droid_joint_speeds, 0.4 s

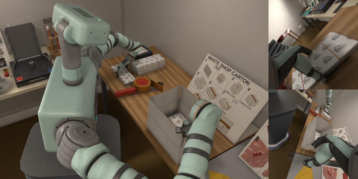R joints 71 58 -44 111 -111 102 124, 420 -136 292, 0 -21 -98, 0 98 -21, 53, tips 13 6 104, 18 72 105, 4 72 105. L joints 37 81 -85 43 -91 103 -48, 207 677 18, 2 1 -100, 91 42 3, 81, tips 12 10 103, 17 -87 105, 4 -84 106. Torso joints 275. Base. Camera 190 -684 997, 5 77 -64, 100 -7 0

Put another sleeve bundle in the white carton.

[-0.01, 0.01, 0.01, 0.01, 0.00, 0.00, 0.00, 0.35, 0.000, 0.000, 0.000, 0.000, 0.000, 0.000, 0.000, 0.000, 0.000, 0.16, 0.36, -0.01, 0.43, -0.10, 0.13, 0.10, 0.17, 0.000, -0.003, -0.002, 0.000, 0.000, 0.000, 0.000, 0.000, 0.000, 0.000, 0.000, 0.000, 0.000]
